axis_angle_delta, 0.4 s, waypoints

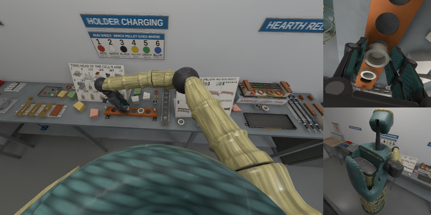R 551 397 938, 5 -32 -95, 98 17 0, 45. Base. Camera 121 17 1640, 57 14 -81, 23 -97 0

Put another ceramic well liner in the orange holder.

position: 0.3 -0.2 -0.9; gripper: 4.0
base: 0.0 0.0 0.0
